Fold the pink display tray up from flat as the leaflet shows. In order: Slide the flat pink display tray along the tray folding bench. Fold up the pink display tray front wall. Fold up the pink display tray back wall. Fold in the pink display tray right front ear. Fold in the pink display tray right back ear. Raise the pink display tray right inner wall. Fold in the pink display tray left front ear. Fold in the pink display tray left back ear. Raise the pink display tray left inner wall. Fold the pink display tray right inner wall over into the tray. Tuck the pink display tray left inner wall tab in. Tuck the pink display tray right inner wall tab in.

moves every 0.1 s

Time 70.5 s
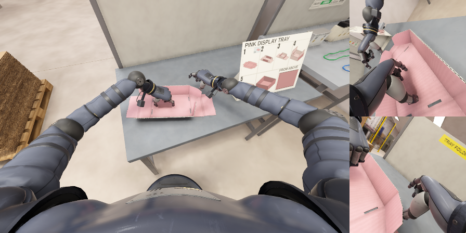C557 R527621388465584542447445564050t514503625i515591626m506544574r490540566l478539559e608580293 L484634357500599516400500498053t516500624i516407625m506456574r490460566l479461559e405594297

R472494479t501499500
R463496488 Lt502506500
R459501499t502499500 Li505493500
R462506512
R469510521
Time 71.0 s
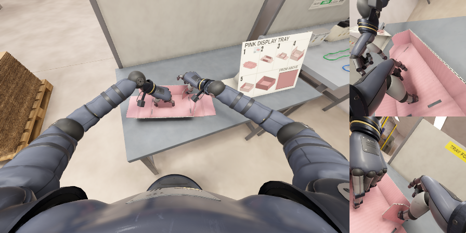C557 R508619381465584542447445564052t515501624i515591626m506544574r490540566l478539559e597594293 L484634357499599516400500498053t515499625i515406625m506456574r490460566l479461559e405594297

R480510522
R490505518500499500500 Lt502507499
R499484509500497500500t501502501
R506466500500494500500t500503501i500499500
R512474493499491499500t499508500i500497500 Lt502507499
